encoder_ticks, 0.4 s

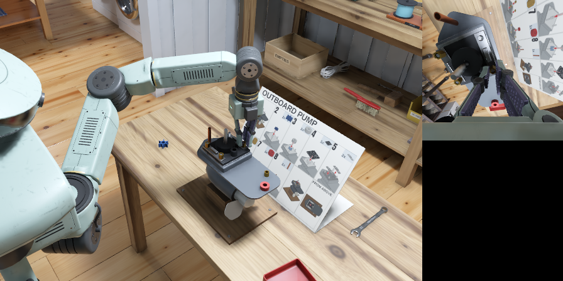R joints -50 114 83 86 66 98 -108, 757 32 261, 0 0 -100, 94 -35 0, 12. Torso joints 615. Base. Camera 112 -639 1008, 48 61 -63, 79 -61 0
1474,3346,2995,3029,2800,3159,815,12,615,0,0,2048

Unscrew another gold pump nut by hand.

1475,3355,3005,3029,2792,3150,351,27,616,0,0,2048
